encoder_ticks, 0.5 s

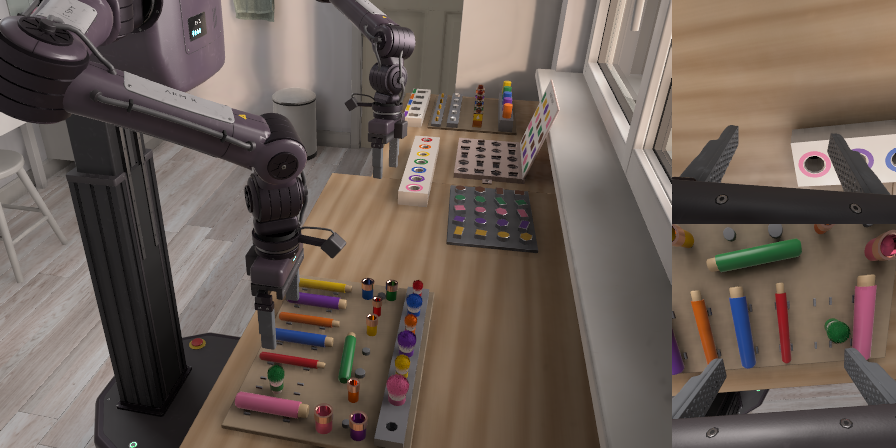R joints 83 74 -111 109 -64 -11 123, 377 -357 103, 0 0 -100, 0 -100 0, 110. L joints 72 56 -97 99 -65 -10 116, 447 241 93, 3 -11 -99, 25 96 -10, 83. Torso joints 792. Base. Camera 626 -1067 692, -19 85 -50, 98 22 0
2995,2894,780,3289,1320,1927,3446,110,2870,2682,946,3177,1313,1938,3373,83,792,0,0,2048

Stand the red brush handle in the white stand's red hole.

2955,2841,725,3224,1416,1919,3427,41,2838,2768,940,3247,1482,2019,2957,40,792,0,0,2048
